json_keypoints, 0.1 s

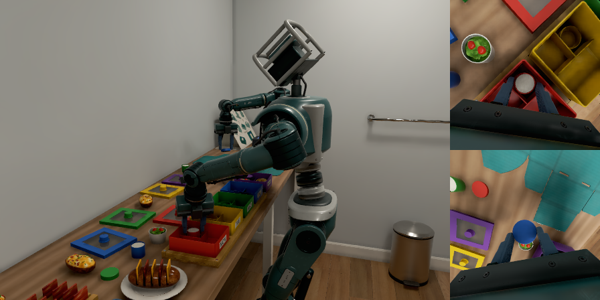R 420 -336 147, 0 1 -100, -84 -55 -1, 47. L 283 390 49, 19 -28 -94, -84 -54 -1, 46. Base. Camera -167 1383 553, 32 -92 -23, -95 -32 -1
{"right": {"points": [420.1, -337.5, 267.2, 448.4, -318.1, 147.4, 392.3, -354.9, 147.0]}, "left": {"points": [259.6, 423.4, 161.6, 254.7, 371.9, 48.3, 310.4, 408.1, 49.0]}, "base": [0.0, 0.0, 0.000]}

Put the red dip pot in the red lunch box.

{"right": {"points": [420.0, -337.5, 267.3, 444.3, -320.7, 147.5, 396.1, -352.3, 147.2]}, "left": {"points": [259.6, 423.4, 164.6, 254.7, 371.9, 51.3, 310.4, 408.1, 52.0]}, "base": [-0.1, -0.1, 0.000]}
